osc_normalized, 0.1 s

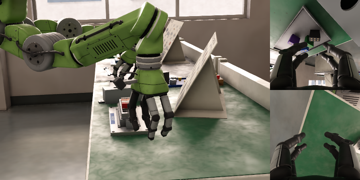R 316 -470 109, 0 1 -100, -11 99 1, 52, tips 18 -34 147, 18 34 146, -18 34 147, -18 -33 146. L 530 251 79, -23 43 -88, -88 -47 0, 42, tips 19 29 146, 18 -29 147, -18 -28 147, -18 28 147. Base. Camera -33 -1210 412, 38 89 -24, 92 -40 -3

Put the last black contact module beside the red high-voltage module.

[0.000, 0.000, 0.000, 0.000, 0.000, 0.000, 0.18, 0.000, 0.000, 0.000, 0.000, 0.000, 0.000, 0.000, 0.000, 0.000, 0.000, 0.000, 0.000, -0.003, 0.012, -0.037, 0.000, 0.002, 0.014, 0.34, 0.000, 0.000, 0.000, 0.000, 0.000, 0.000, 0.000, 0.000, 0.000, 0.000, 0.000, 0.000, 0.000, 0.000, 0.000]
